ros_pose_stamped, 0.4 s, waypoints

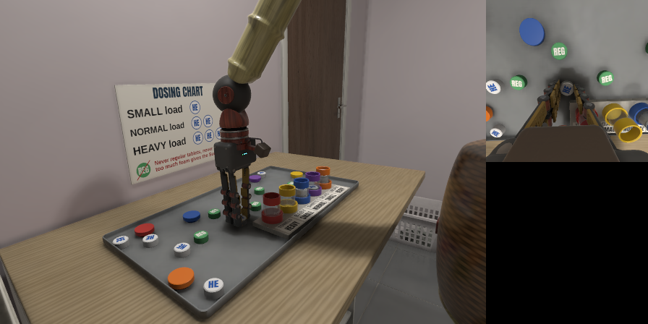R 545 296 32, 0 0 -100, 9 -100 0, 31. Camera 108 681 316, 71 -66 -26, -69 -72 -5
pose: {position: {x: 0.5448, y: 0.2958, z: 0.0319}, orientation: {x: 0.999, y: 0.045, z: -0.002, w: 0.002}}
gripper: {position: 0.0306}

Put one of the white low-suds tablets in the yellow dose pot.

pose: {position: {x: 0.5450, y: 0.2956, z: 0.0370}, orientation: {x: 0.999, y: 0.044, z: -0.002, w: 0.002}}
gripper: {position: 0.0249}
